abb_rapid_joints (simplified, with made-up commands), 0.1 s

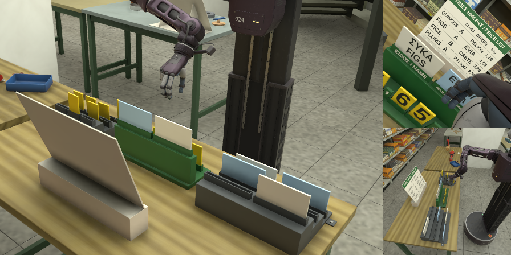R joints 93 32 -111 112 45 -75 103, 517 -68 204, 3 0 -100, 99 -16 3, 49, tips 13 9 105, 20 69 105, 6 70 106, -9 34 55, -18 33 50. Torso joints 802. Base. Camera 1605 559 731, -79 -41 -46, -48 88 4
MoveAbsJ [92.8,31.8,-111.0,112.2,44.6,-75.2,102.6], v10, fine, tool0;
g_MoveTo 48.6;
Set_thumb [12.5,8.5,104.7];
Set_index [20.1,69.5,105.2];
Set_middle [5.6,70.0,105.5];
Set_ring [-8.6,33.9,55.4];
Set_little [-18.1,33.0,50.0];
Set_torso [802.4];
Set_base [0.0,0.0,0.0];

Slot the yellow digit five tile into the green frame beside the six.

MoveAbsJ [102.5,29.5,-119.0,119.5,49.6,-74.4,111.4], v400, fine, tool0;
g_MoveTo 48.5;
Set_thumb [12.9,8.2,104.7];
Set_middle [5.7,70.2,105.5];
Set_ring [-8.6,34.0,55.7];
Set_little [-17.8,33.0,50.1];
